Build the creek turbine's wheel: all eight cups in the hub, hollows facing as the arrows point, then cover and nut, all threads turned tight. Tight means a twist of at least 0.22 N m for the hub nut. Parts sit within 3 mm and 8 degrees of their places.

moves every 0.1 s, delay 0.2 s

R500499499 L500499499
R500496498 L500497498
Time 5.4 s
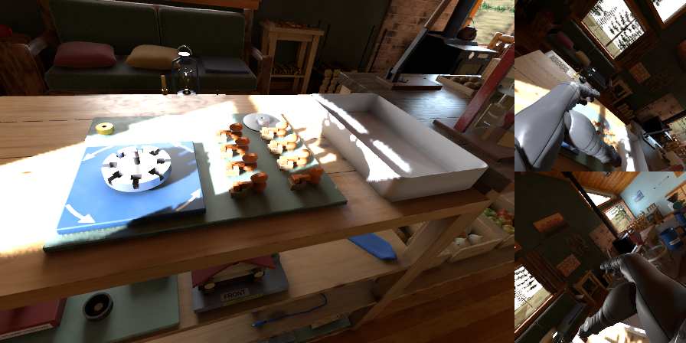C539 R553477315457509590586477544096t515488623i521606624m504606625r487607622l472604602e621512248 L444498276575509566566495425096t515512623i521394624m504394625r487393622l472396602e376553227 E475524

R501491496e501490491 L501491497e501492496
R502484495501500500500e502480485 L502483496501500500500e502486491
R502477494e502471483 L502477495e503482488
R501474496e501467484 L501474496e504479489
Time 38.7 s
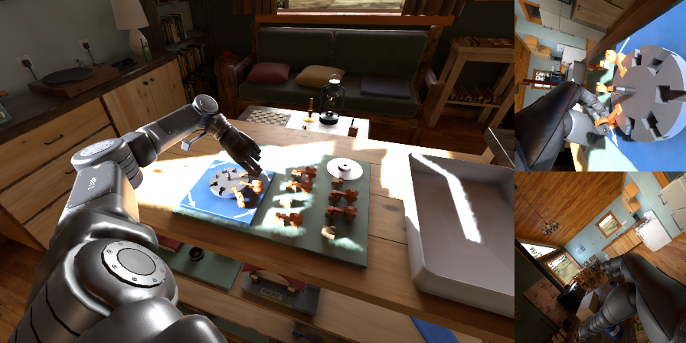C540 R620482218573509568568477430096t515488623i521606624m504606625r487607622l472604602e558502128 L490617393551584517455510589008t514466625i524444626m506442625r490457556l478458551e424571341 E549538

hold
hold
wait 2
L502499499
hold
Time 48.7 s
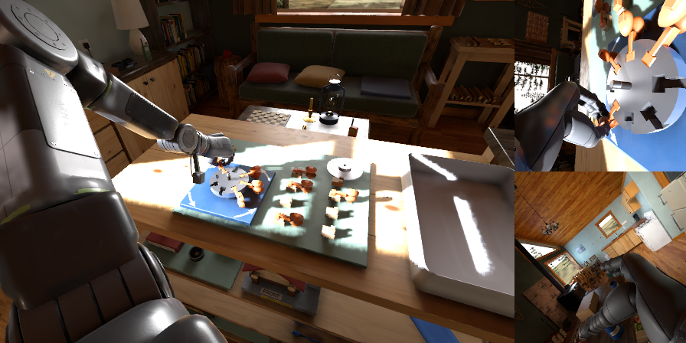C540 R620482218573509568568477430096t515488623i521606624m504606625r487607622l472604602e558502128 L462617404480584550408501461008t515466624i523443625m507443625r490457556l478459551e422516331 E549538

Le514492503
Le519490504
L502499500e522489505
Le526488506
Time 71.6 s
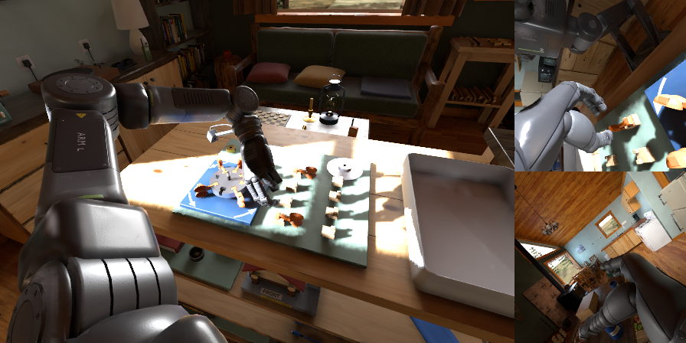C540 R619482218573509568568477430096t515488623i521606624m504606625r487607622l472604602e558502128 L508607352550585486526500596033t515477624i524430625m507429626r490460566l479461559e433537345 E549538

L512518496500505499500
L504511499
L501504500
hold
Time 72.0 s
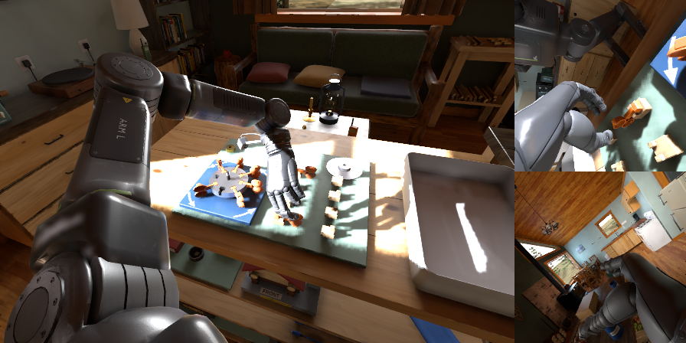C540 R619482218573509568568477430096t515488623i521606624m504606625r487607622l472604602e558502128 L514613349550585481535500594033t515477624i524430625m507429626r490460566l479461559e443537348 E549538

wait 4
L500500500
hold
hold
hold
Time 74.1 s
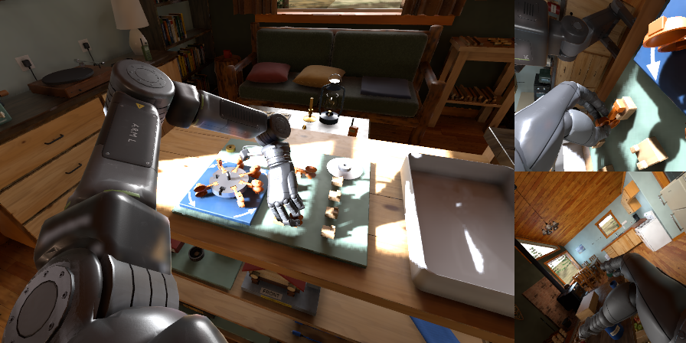C540 R619482218573509568568477430096t515488623i521606624m504606625r487607622l472604602e558502128 L514621349550585481535500594012t515468625i524442625m507441625r490460566l479461559e445540349 E549538

L501498500t502482495i499505498m499508497r500500497l500500497
L500488500500499500500t502480493i499508497m499509496l501500497
L499477501500496500500r500500497
L494470503500484500500i498509497m500510496r500500497l501499497
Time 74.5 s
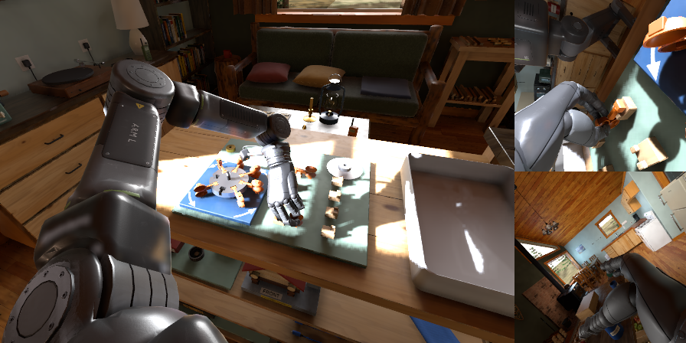C540 R619482218573509568568477430096t515488623i521606624m504606625r487607622l472604602e558502128 L514620349550585481535500594009t515465624i524441625m506441625r490460564l479461558e444540349 E549538

L488469505500471500500t502483494m500510496
L480473508500464499500r500500497
L476478511500463499500r500500497l500500498
L476484513500462499500
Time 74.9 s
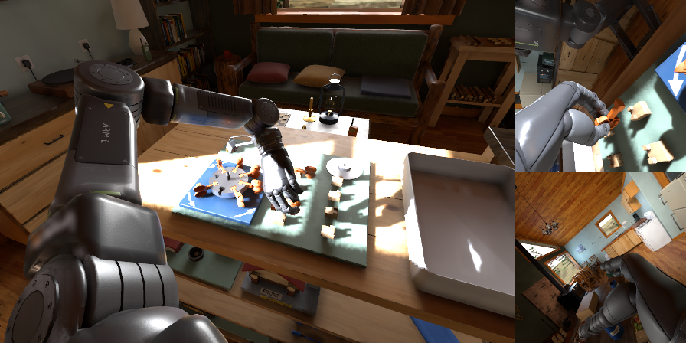C540 R620482218573509568568477430096t515488623i521606624m504606625r487607622l472604602e558502128 L511608352553585497506500600008t515465624i523441625m507442625r490460561l479460555e423542342 E549538

L476489515500462499500e456577461
L476492516500462499500r500499498l500499498
L474494518500461500500
L474496518500461500500
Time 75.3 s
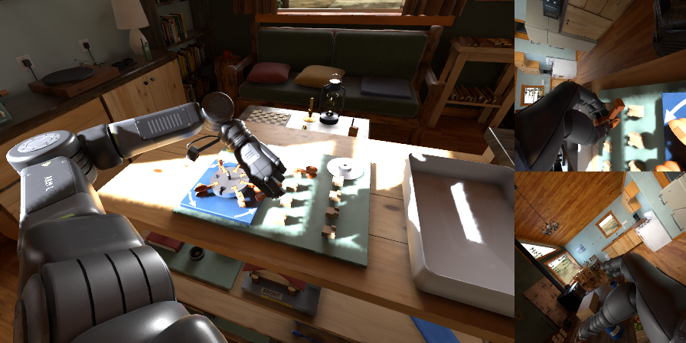C540 R619482218573509568568476430096t515488623i521606624m504606625r487607622l472604602e559502128 L500601359549583527452500588008t516465624i523441625m507442625r490460558l479460553e404571326 E549538

L474497518500461500500t501482494r499499499l500499499e484525467
L474498518501461500500e487517471
L474499519501462500500e490512476
L475500519501462500500r500498499e492509481
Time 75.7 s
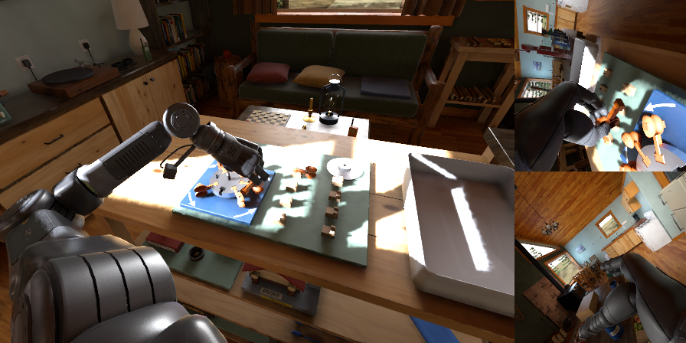C540 R620482218573509568568477430096t515488623i521606624m504606625r487607622l472604602e558502128 L486600369523583552409500541008t515465624i523442625m507442625r490459556l478459551e397584312 E549538

L475500520501461500500
L476501520501462500500
L475502521501462501500
L476503521501462501500
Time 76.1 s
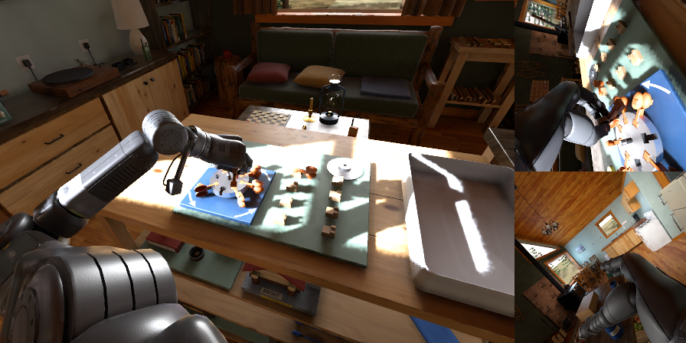C540 R620482218573509568568477430096t515488623i521606624m504606625r487607622l472604602e558502129 L475600376496582557400500493008t515465624i523442625m507442625r490457556l478459551e395587307 E549538

L475504521501461501500
L475506522501461501500
L476508522501462502500
L478512520501464502500
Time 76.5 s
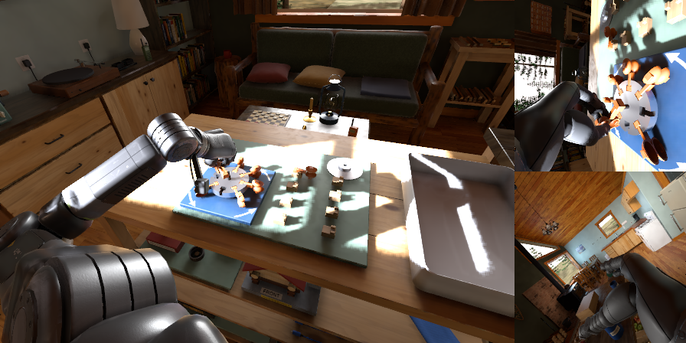C540 R620482218573509568568477430096t515488623i521606624m504606625r487607622l472604602e558502129 L462602385465581547420500440008t515465624i523442625m507442625r490457556l478459551e397585311 E549538

L481516518500467502500e509480524
L487519513500477501500e506483517
L493518507501488501500e503491508
L498512501500495501500e501499502
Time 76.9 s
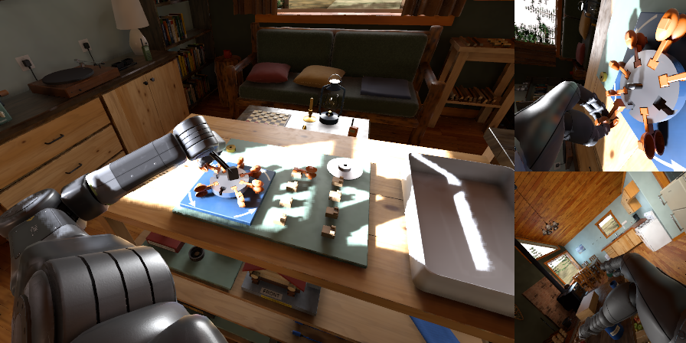C540 R620482218573509568568477430096t515488623i521606624m504606625r487607622l472604602e558502128 L452608392446580525458500409008t515465624i523442625m507442625r490457556l478459551e401579320 E549538

L500503500
hold
L502499500
hold
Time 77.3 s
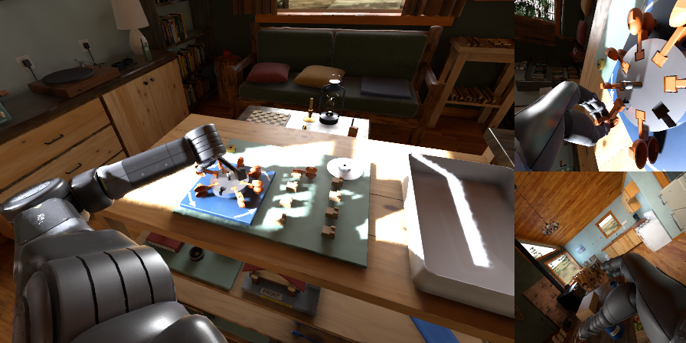C540 R620482218573509568568477430096t515488623i521606624m504606625r487607622l472604602e558502128 L451612393444580521465500406008t515465624i523442625m507442625r490457556l478459551e402578321 E549538

L504500500501502499500
L505501499501504499500
L503502499
L502503500t500483494
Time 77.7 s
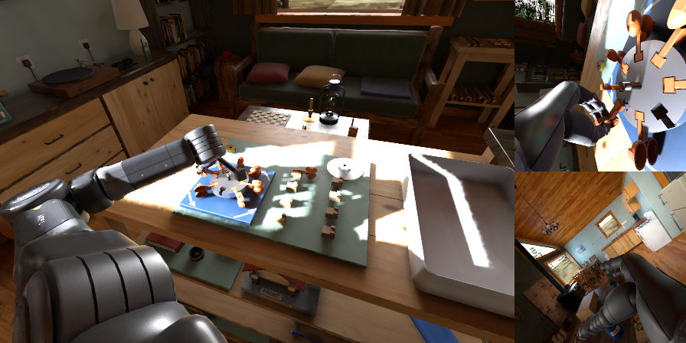C540 R620482218573509568568477430096t515488623i521606624m504606625r487607622l472604602e558502128 L452612392445580523462501407008t515465624i523442625m507442625r490457556l478459551e401579320 E549538

L501505500500500499500
L501505500500500498500
L501506500499500498500
L501506500499500498500
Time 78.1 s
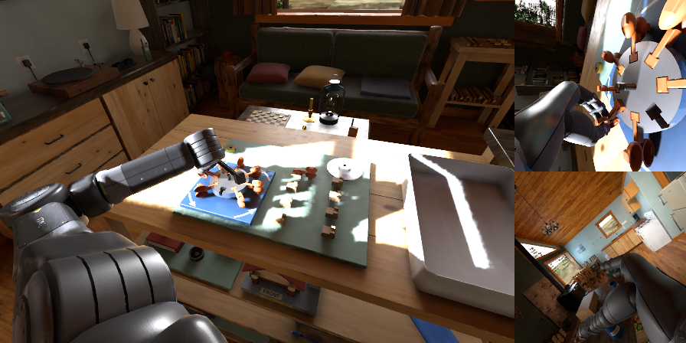C540 R620482218573509568568477430096t515488623i521606624m504606625r487607622l472604602e558502128 L452615392447581524462502408008t515465624i523442625m507442625r490457556l478459551e401580319 E549538

L501505500499500498500
L501504500499500498500
hold
hold
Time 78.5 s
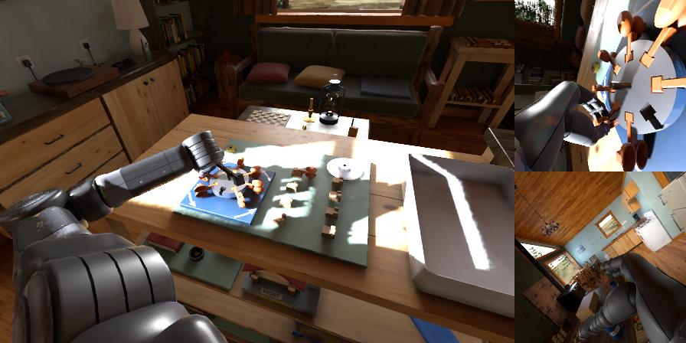C540 R620482218573509568568477430096t515488623i521606624m504606625r487607622l472604602e559502128 L452617392449583522462501408008t515465624i523442625m507442625r490457556l478459551e401582318 E549538

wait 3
L502499500
hold
hold
Lt501491498i499504499m499505498
L502500500t501500500i500500501m500501500
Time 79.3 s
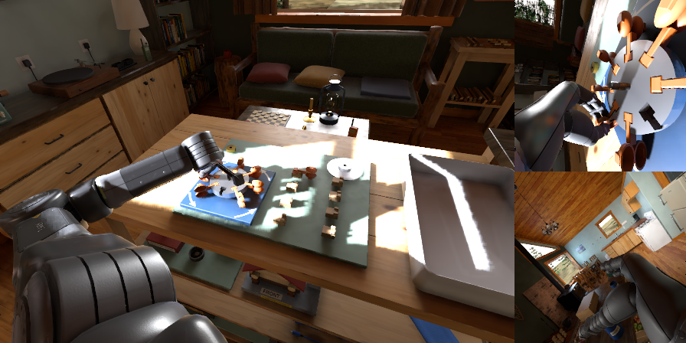C540 R620482218573509568568477430096t515488623i521606624m504606625r487607622l472604602e559502128 L452617392449583522462501408008t515465624i523442625m507442625r490457556l478459551e401582318 E549538

Lt500501500i500499500m500499500
Lt500501500i500498500m500498500
Lt500501499i500498499m500497499
L502497500t500502500i500497500m500497500
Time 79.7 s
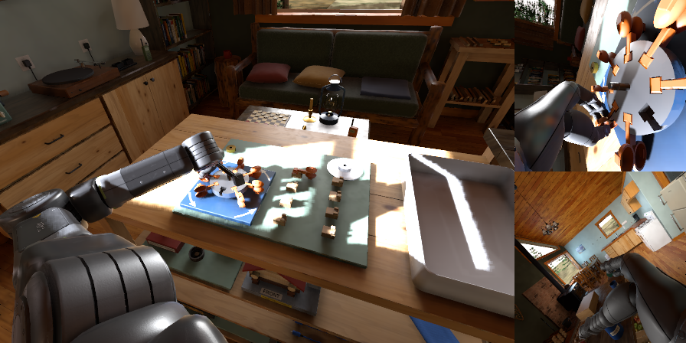C540 R620482218573509568568477430096t515488623i521606624m504606625r487607622l472604602e558502128 L452617393449583522462501408012t515467625i523440626m506440626r490457556l478459551e401582318 E549538

L503485500t500508500i500492500m500492500r500501504l500500502
L508473500t500509500i500491500m500491500l500501503
L525472500r500502507l501502506e510473524
L543477501l500501503e518450538
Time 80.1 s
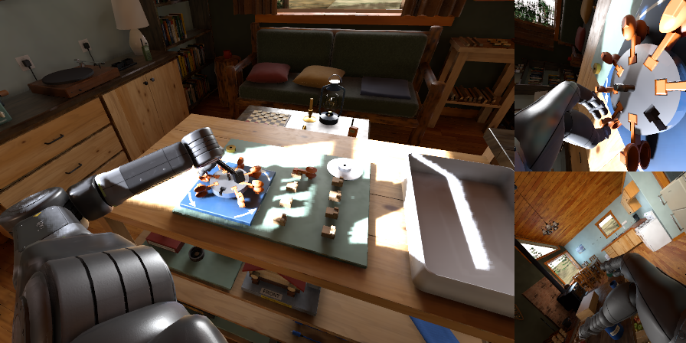C540 R620482218573509568568477430096t515488623i521606624m504606625r487607622l472604602e559502128 L455610392449583522462502408028t514475625i523432625m506432625r490458559l478459553e402580320 E549538

L550483502499500500500r500500504e527427543
L548489503499499499500r500500502l500500502e536416537
L549494502r500500502e550421531
L555496501e563431526
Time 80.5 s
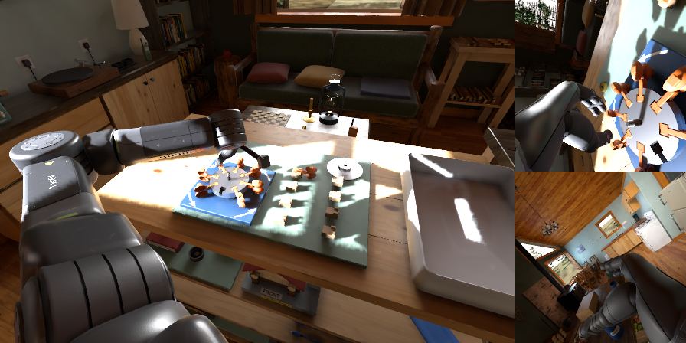C540 R620482218573509568568477430096t515488623i521606624m504606625r487607622l472604602e558501128 L474604393449583521462501407032t514477624i523430625m506430625r490459564l478460556e413552336 E549538

L560497501500500499500r500500502l500500502
L560498501500499499500r500501501
L559500501
L559501502499500499500
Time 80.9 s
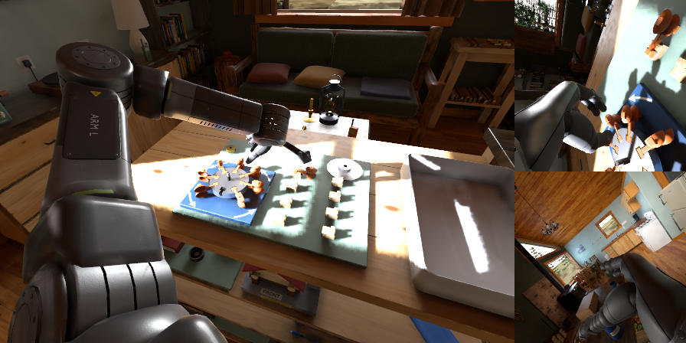C540 R620483218573509568568477430096t515488623i521606624m504606625r487607622l472604602e558502128 L495604394449584521463501407032t514477624i523430625m506430625r490459566l478460559e441529346 E549538

L558503502499500499500
L555505501l501501501
L550508501500500499500e547513501
L543512501
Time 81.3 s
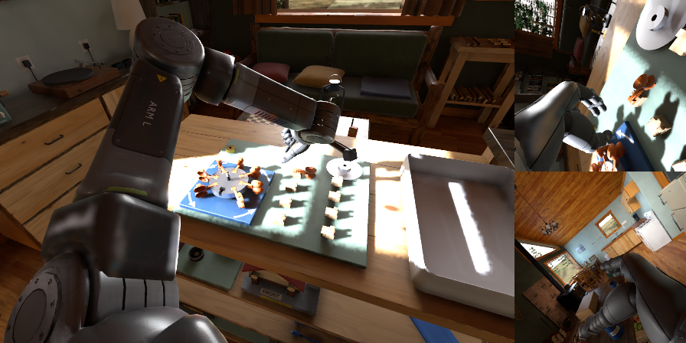C540 R620483218573509568568477430096t515488623i521606624m504606625r487607622l472604602e558502128 L520606394450584519464500407032t514477624i523430625m506430625r490460566l478461559e467527347 E549538

L529516501500499499500
L516517501
L506513501
L501505500
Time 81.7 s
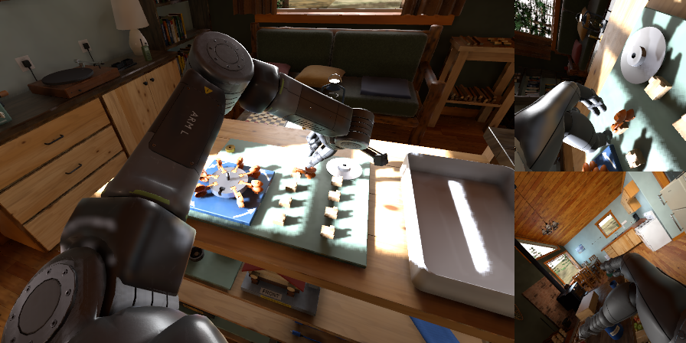C540 R620482218573509568568477430096t515488623i521606624m504606625r487607622l472604602e557502128 L534613394450585518465500406032t514477624i523430625m506430625r490460566l479461560e480533347 E549538

L500500500
hold
hold
hold
hold
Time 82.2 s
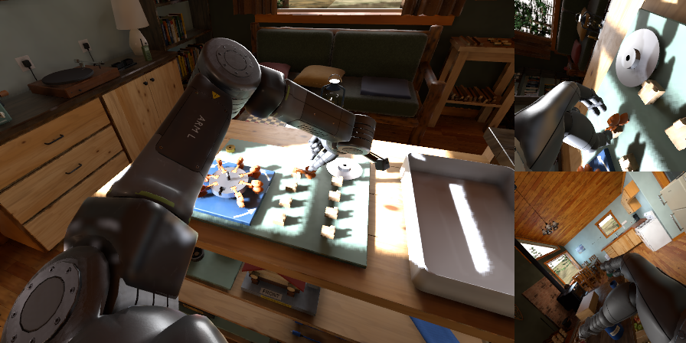C540 R620482218573509568568477430096t515488623i521606624m504606625r487607622l472604602e558502128 L534614394450585519465500406032t514477624i523430625m506430625r490460566l479461560e481534347 E549538

L498500500
hold
hold
hold
L499507499t501497500i500503500m500503500
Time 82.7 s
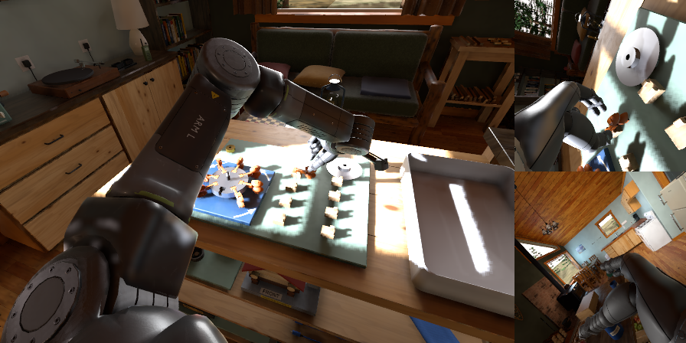C540 R620482218573509568568477430096t515488623i521606624m504606625r487607622l472604602e558502128 L534614394451585519465500406032t514477624i523430625m506430625r490460566l479461560e481534347 E549538

L498514499t501495500i500505500m500505500e507500498
L498513500m500505500e507500498
L499505500t500496500i500505500m500505500e503497498
Lt500496500i500505500m500505500e499500500
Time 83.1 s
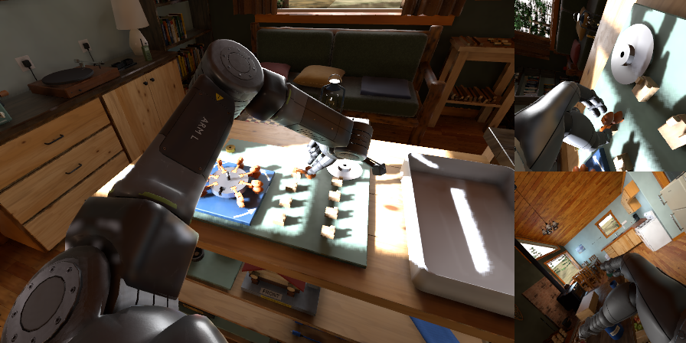C540 R620482218573509568568477430096t515488623i521606624m504606625r487607622l472604602e558502128 L533618394450585519465500406023t515472624i523435625m506434625r490460566l479461560e483534346 E549538

L500499500t500496500i500505500m500505500
Lt500496500i500505500m500505500
Lt500496500i500505500m500505500
Lt500496500i500505500m500505500
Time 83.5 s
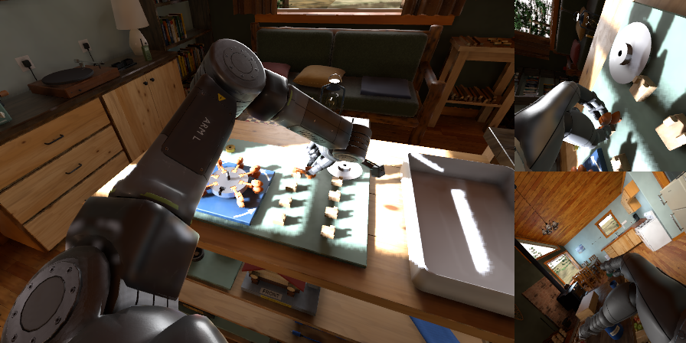C540 R620482218573509568568477430096t515488623i521606624m504606625r487607622l472604602e558502128 L533619394450585519465500406013t515468624i523440625m506440625r490460566l479461560e483534347 E549538

Lt500502500i500495500m500495500
Lt500509500i500488500m500487500
Lt500512499i500486499m499484499
Lt500508500i500491500m500491500
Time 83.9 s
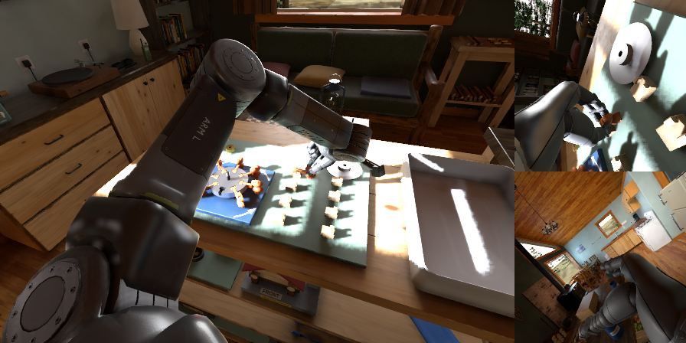C540 R620482218573509568568477430096t515488623i521606624m504606625r487607622l472604602e558502128 L533619394450585519465500406018t515470625i523437626m507437626r490460566l479461560e483534347 E549538

Li500497500m500498500
Lt500499500
Lt500499500i500501500
Lm500501500
L500498500499500499500
L499498500498500495500
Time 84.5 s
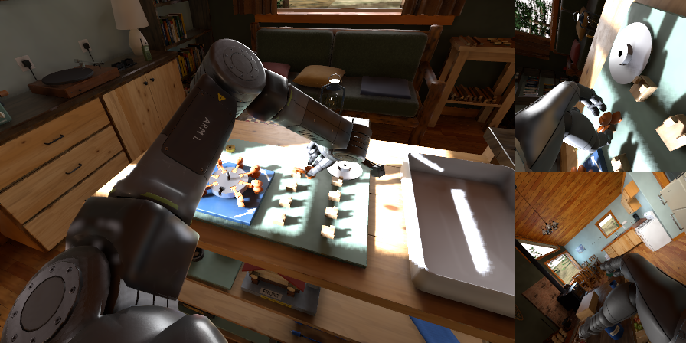C540 R620482218573509568568477430096t515488623i521606624m504606625r487607622l472604602e558502128 L533619394451585519465500406033t515477624i524429626m506429625r490460566l479461560e483534347 E549538

L498498501497500491500
L497498501496500489500
L498497501495501488500
L498498501495500488500
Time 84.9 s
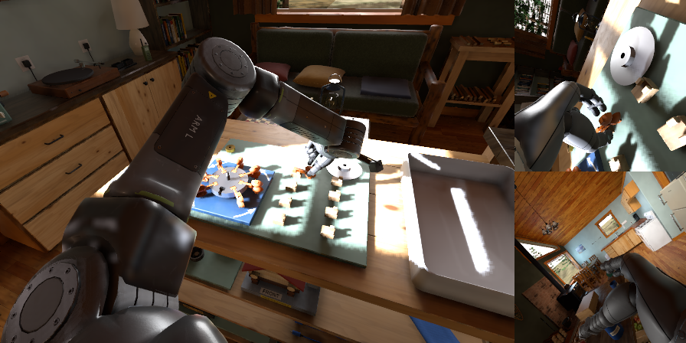C540 R620482218573509568568477430096t515488623i521606624m504606625r487607622l472604602e558502128 L533618394462591514464500407033t515477624i524429626m506430625r490460566l479461560e477533348 E549538

L498498501496500489500
L499499501497500493500
L500499500
hold
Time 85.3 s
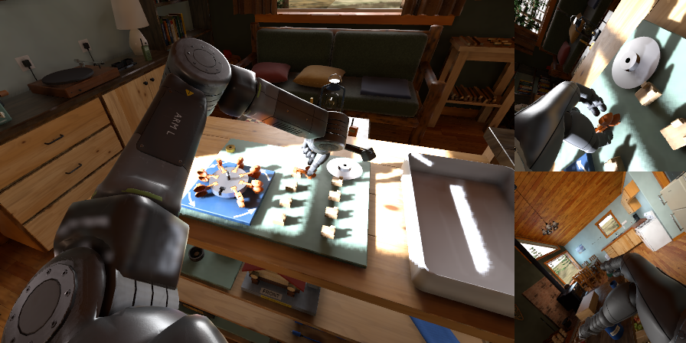C540 R620482218573509568568477430096t515488623i521606624m504606625r487607622l472604602e558502128 L533618394474596510464500407033t515477624i524429626m506430625r490460566l479461560e469534349 E549538

hold
L500505500501501500500t500497500i500503500m500503500
L500509499501502500500t500495500i500506500m500505500
L500508499m500505500
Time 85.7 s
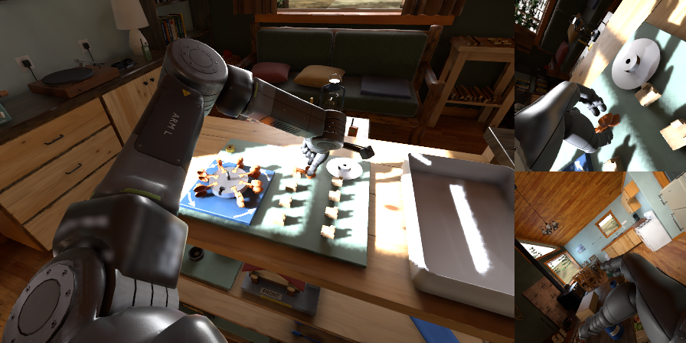C540 R620482218573509568568477430096t515488623i521606624m504606625r487607622l472604602e558502128 L533619395474596510464500407032t515477624i524430626m506430625r490460566l479461560e468534349 E549538

Lt500495500i500506500m500505500
Lt500496500i500506500m500505500
Lt500496500i500506500m500505500
Lt499496500i500506500m500505500
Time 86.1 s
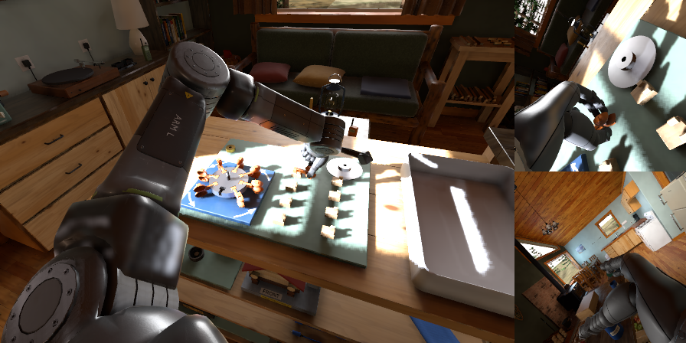C540 R620482218573509568568477430096t515488623i521606624m504606625r487607622l472604602e558502128 L533621394474596511463500407017t516470624i524438626m506437626r490460566l479461560e469535349 E549538

Lt499496500i500506500m500506500
Lt500495500i500506500m500506500
Lt500499499i500502499m500501499
Lt501491497i499504498m500503498l500500499
